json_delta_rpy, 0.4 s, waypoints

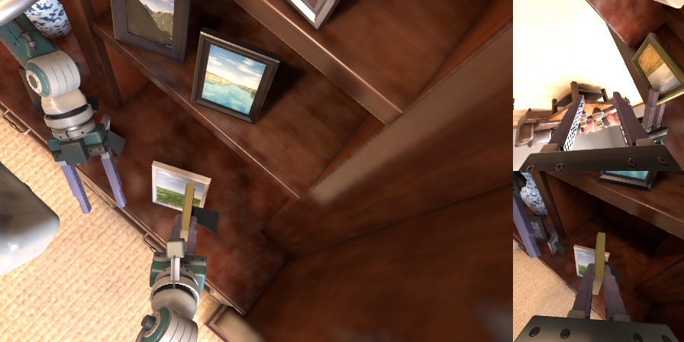R 360 37 327, 13 75 -65, 98 -17 -1, 14. L 220 82 325, 19 -70 -69, 98 9 18, 50. Camera 352 -85 1048, 19 28 -94, 98 -9 17

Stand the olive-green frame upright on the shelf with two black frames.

{"right": {"position": {"x": -14.1, "y": -2.3, "z": 46.9}, "rotation": {"roll": -0.3, "pitch": -7.8, "yaw": 21.1}, "grip": 0.00}, "left": {"position": {"x": 31.7, "y": 27.7, "z": 32.0}, "rotation": {"roll": -3.8, "pitch": 0.0, "yaw": 6.0}}}
